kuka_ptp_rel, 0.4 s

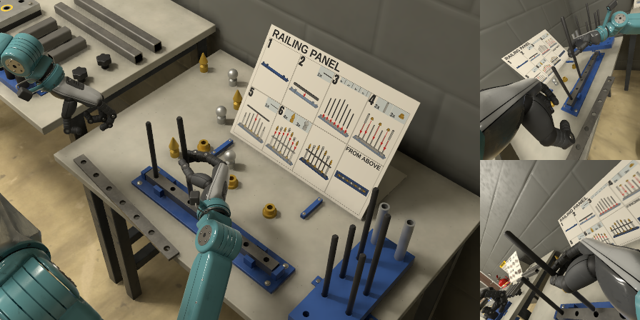R joints 25 29 -18 111 80 -35 45, 538 -78 180, 2 100 -8, 100 -2 0, 6, tips 14 35 124, 23 56 126, 6 57 125. L joints 105 63 -93 126 83 -50 36, 457 148 171, -15 -21 -97, -82 58 0, 23, tips 17 -20 107, 16 -74 108, 6 -43 74. Torso joints 216. Base. Camera -44 -760 1117, 51 47 -73, 67 -74 0

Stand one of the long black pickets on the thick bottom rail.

R: PTP_REL {A1 0.31, A2 -0.15, A3 -0.31, A4 -0.59, A5 -0.48, A6 -0.54, A7 1.30}
R: GRIP(0.0)
L: PTP_REL {A1 -0.02, A2 0.03, A3 0.00, A4 -0.04, A5 0.04, A6 0.03, A7 -0.08}
L: GRIP(23.3)
